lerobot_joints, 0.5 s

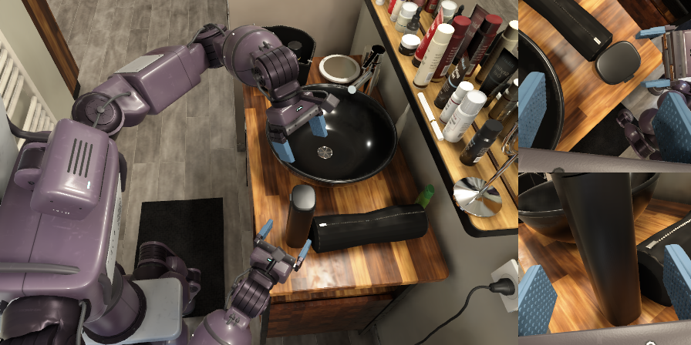R joints 25 18 -29 121 -143 32 -12, 548 32 134, 58 81 -3, 81 -58 -1, 94. L joints 76 65 -31 120 -90 85 18, 583 151 347, 32 -42 -85, -79 -61 0, 94. Torso joints 198. Camera 433 -364 992, 6 57 -82, 100 -9 1
{"right_j1.pos": 24.9, "right_j2.pos": 17.7, "right_j3.pos": -29.3, "right_j4.pos": 121.0, "right_j5.pos": -142.5, "right_j6.pos": 31.9, "right_j7.pos": -11.6, "right_grip.pos": 100, "left_j1.pos": 76.3, "left_j2.pos": 65.5, "left_j3.pos": -31.2, "left_j4.pos": 120.1, "left_j5.pos": -90.2, "left_j6.pos": 85.1, "left_j7.pos": 17.5, "left_grip.pos": 100, "t1.pos": 198.2}

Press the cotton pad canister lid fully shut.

{"right_j1.pos": 21.2, "right_j2.pos": 22.2, "right_j3.pos": -27.3, "right_j4.pos": 127.5, "right_j5.pos": -140.3, "right_j6.pos": 33.0, "right_j7.pos": -10.8, "right_grip.pos": 100, "left_j1.pos": 75.5, "left_j2.pos": 67.9, "left_j3.pos": -29.1, "left_j4.pos": 119.7, "left_j5.pos": -87.6, "left_j6.pos": 85.5, "left_j7.pos": 15.5, "left_grip.pos": 100, "t1.pos": 198.6}
